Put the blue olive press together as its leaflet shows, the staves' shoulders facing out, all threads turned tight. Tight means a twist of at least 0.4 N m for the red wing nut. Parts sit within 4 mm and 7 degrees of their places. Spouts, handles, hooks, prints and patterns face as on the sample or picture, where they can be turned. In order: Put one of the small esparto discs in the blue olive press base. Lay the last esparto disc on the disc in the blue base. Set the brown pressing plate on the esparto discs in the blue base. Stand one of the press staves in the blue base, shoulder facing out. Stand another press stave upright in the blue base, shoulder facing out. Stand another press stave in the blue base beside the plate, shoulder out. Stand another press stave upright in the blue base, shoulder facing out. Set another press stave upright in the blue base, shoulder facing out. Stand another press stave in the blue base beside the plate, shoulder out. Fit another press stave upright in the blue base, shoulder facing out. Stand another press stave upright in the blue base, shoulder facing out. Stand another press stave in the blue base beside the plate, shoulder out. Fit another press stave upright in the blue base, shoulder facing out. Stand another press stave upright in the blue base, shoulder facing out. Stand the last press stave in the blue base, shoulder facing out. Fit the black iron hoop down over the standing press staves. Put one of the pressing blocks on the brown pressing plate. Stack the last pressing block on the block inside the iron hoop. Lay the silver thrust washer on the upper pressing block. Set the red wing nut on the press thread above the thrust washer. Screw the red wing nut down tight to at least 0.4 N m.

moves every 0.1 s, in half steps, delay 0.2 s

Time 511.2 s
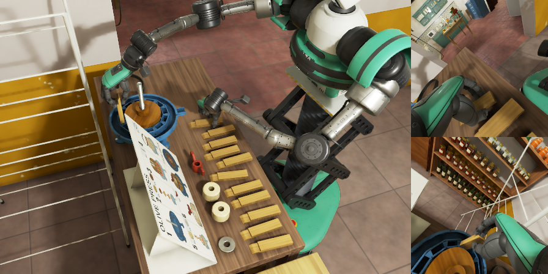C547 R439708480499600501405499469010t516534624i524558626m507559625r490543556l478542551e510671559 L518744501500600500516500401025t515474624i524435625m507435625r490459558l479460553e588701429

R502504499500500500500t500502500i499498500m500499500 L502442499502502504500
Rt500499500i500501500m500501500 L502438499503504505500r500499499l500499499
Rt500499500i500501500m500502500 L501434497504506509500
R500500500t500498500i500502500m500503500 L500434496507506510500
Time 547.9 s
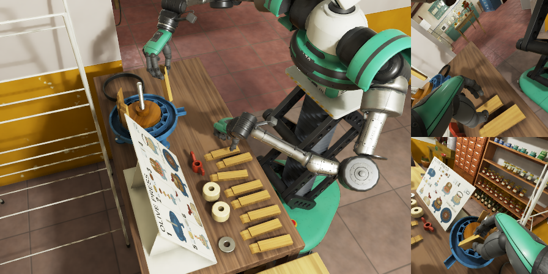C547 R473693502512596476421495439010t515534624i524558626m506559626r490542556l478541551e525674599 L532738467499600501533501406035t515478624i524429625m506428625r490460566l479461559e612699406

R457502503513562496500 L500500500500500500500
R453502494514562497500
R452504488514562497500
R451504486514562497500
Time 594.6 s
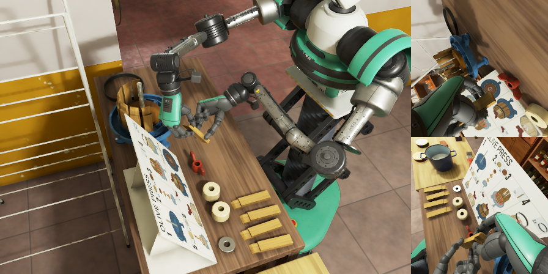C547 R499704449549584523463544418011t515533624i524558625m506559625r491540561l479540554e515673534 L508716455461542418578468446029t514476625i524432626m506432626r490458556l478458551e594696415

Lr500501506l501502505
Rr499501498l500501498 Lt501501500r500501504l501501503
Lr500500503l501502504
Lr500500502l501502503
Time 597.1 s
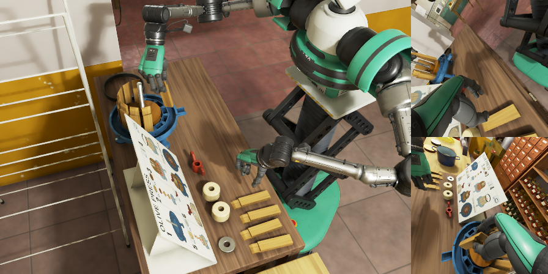C547 R473694492511599507475510404010t514533624i524558625m506559625r490542556l478542551e515674579 L549735424491599490538494408038t515480625i523427626m506427626r490460566l479461559e641680392

R469522546492492511500 L512506488507502492500
R471528528496494506500 L504502496
R473526513
R476518505
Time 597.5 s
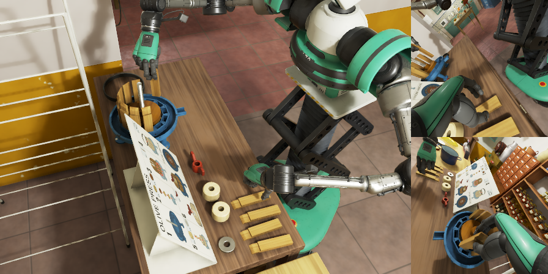C547 R465697504501600501482501402010t514533624i524558625m506559625r490542556l478542551e519676588 L553738420499600500534501406038t515480625i523427626m506427626r490460566l479461559e641681392

R483512502
R489506501
R495502503
hold
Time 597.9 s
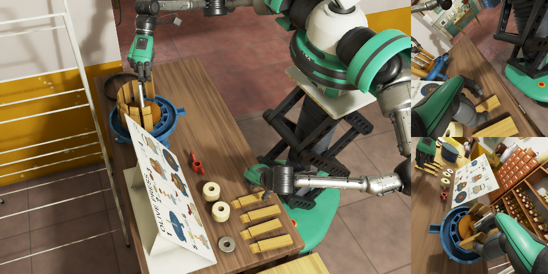C547 R461701505500600501482501402010t514533624i524558625m506559625r490542556l478542551e518676586 L554739419500600500534500406038t515480625i523427626m506427626r490460566l479461559e641681392

hold
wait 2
R502500499498502501500 L500504500
R501500497 L500508500500502500500
R501504497499502503500 L500516500
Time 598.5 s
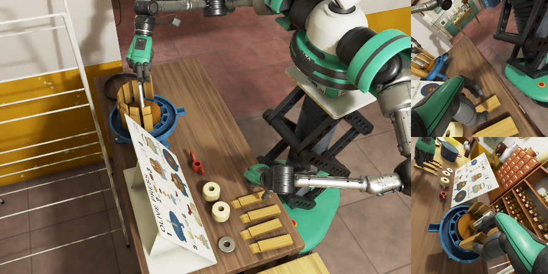C547 R460701505500600501482501402010t514533624i524558625m506559625r490542556l478542551e518676586 L553739420500600500534500406038t515480625i523427626m506427626r490460566l479461559e641681392

R501506497 L499522498
R502510499 L501526497500502500500
R499510498 L502526499
R500510500 L500522500
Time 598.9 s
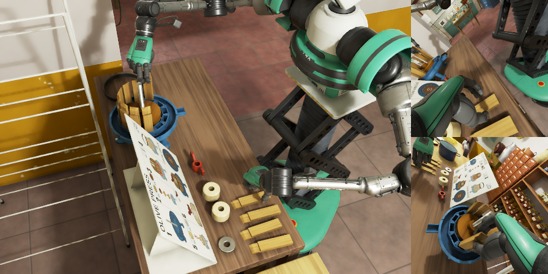C547 R460702505499600500481500402010t514533624i524558625m506559625r490542556l478542551e519677587 L553742419500600500533500406038t515480625i523427626m506427626r490460566l479461559e640683393

R500510500 L500516500
R500508500 L500510500
R502508499 L500506500t500496500i500504500m500504500
R502506499 Lt500494500i500506500m500509500
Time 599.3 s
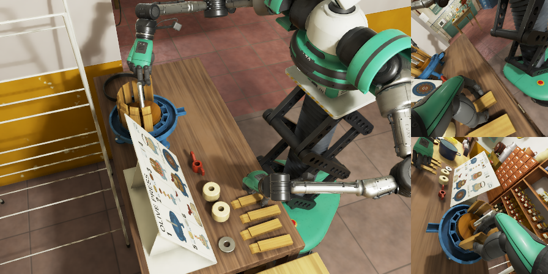C547 R460704505499600500481500402010t514533624i524558625m506559625r490542556l478542551e519678587 L553747419500600500532500405038t515480625i523427626m506427626r490460566l479461559e640684393

Lt500494500i500507500m500506500
Lt500494499i500507499m500506499
R500500500 Lt500497499i500507499m500502499
Lt500495499i500502500m500504499
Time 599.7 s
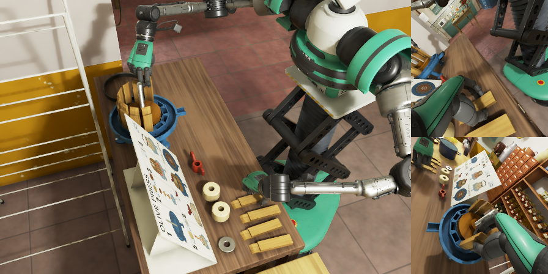C547 R461705505499600500481500402010t514533624i524558625m506559625r490542556l478542551e519678587 L553747419500600500532500405027t515475625i523432626m506433626r490460566l479461559e640684393

Lt500491498i500503499m500505498r500500497l500500498
Lt501490498l501500497
Lt501490498m500505498r500500497
Li499504499r500500497l501499497
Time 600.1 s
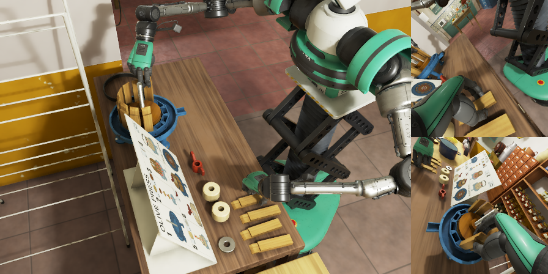C547 R460705505499600500481500402010t514533624i524558625m506559625r490542556l478542551e519678587 L553747419500600500532500405025t515474624i524434625m507435625r490460564l478461558e640684393

Lr500500497
Lr500500497l500500498
R500502500 L500496500r500500497l500500498
R500508500 L500490500e500490496
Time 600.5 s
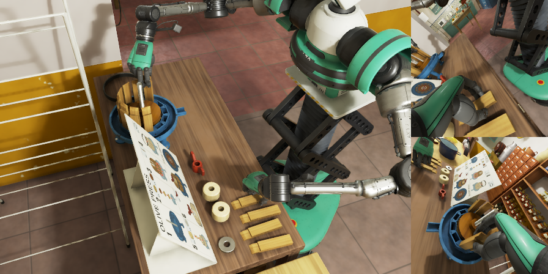C547 R460705505499600500481500402010t514533624i524558625m506559625r490542556l478542551e519678587 L553747419500600500532500405024t515474624i523434625m507435625r490460561l479460555e640684393

R501514502 L498478501501500502500r500499498l500499498
R501518502498500501500 L496468504502502504500
R501516502 L491458513504508509500
R502510499t501505499i499497499 L483452524506512517500r500499499l500499499
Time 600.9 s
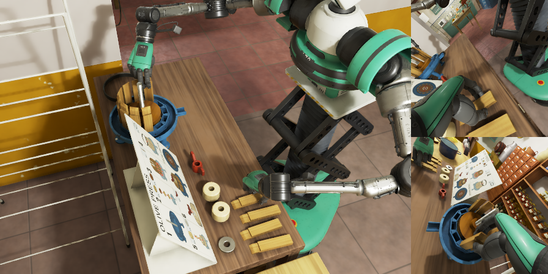C547 R460708505499600500481500402010t514533624i524558625m506559625r490542556l478542551e520679587 L553744419499600500532501405024t515474624i523434625m507435625r490460558l479460552e640682393

R502504499t500502500i500499500m500499500 L472452538510518524500
Rt500499500i500501500m500501500 L463456547513524531500
Rt500499500i500501500m500502500 L456460555516528537500r499499499
Rt500498500i500502500m500502500 L455462558517530539500
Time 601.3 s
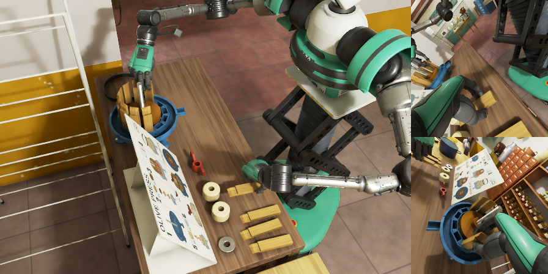C547 R461709505498600499481499402012t514533624i524559625m506559625r490542556l478542551e520679588 L548735426486599507521510403024t515474624i523434625m507435625r490459557l478458551e639683393

R498492501t500498500i500503500m500503500 L456464560518530540500
R500482500t500497500i500503500m500503500 L455464558518530540500
R500464500t500499500i500504500m500504500r500499502l500499501 L453466559516528541500e461530517
R504452498499498498500t501499500r500497503l500498505e492480497 L453464559515528539500
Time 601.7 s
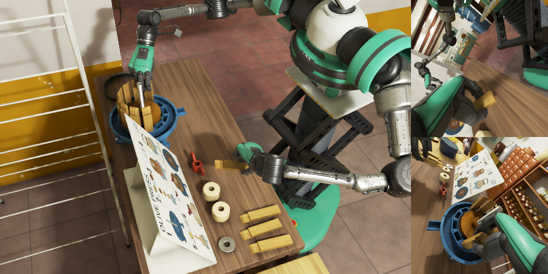C547 R460709505498600500481499402017t514530624i524561625m506562625r490542556l478542551e520679588 L538727438462590524496524403024t515474624i523434625m507435625r490458556l478458551e633689396

R512442492498492496500t501499500i500503500r500499506l500499504 L452466557517530539500
R523438484496484496500m500501500r500499504l501498504 L451464558518530540500
R539444470491472491500r500499503l501499504 L451468558518530540500
R553450458488460486500r500500502l501499504 L451466558516528541500
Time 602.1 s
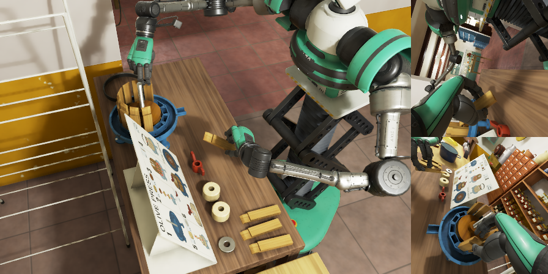C547 R462698504500600498485498401021t515529624i524565625m506565625r490540561l478540555e518675586 L527719451446572543468530410024t516474624i523434625m507435625r490458556l478458551e623696401

R565456450485452483500r500500502 L451466558515528539500
R570458447484448481500r500500502 L452468557515528539500
R573458444484446481500r500500502l500500501 L458472550515526535500
R572460442484446481500 L465476542512522528500
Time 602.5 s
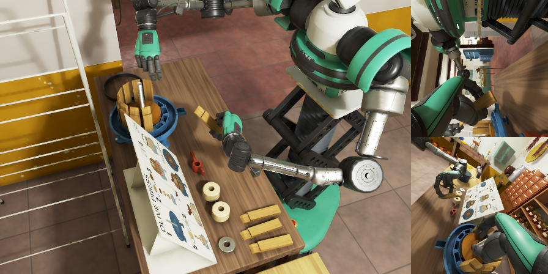C547 R474688494511599491513489401022t515528624i524566625m506566625r490540564l479539559e514676576 L517711464440549563442527423024t516474624i523434625m507435625r490458556l478458551e609701410

R571464445485450483500r500501501 L474482529507514519500
R566470449485454483500 L484490517504508512500
R556480459488464486500 L495496507e489496501
R540494469493474490500 L499498503501500502500e498496496
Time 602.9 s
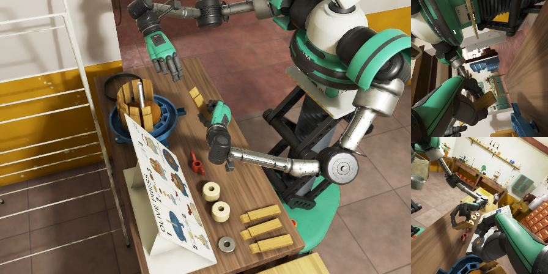C547 R489680483528595487546475415022t515528624i524566625m506566625r490540566l479539560e512676562 L510706472442533574428520434024t516473624i523434625m507435625r490458556l478458551e600701416

R525504483496486496500
R512506492
R504506500
hold
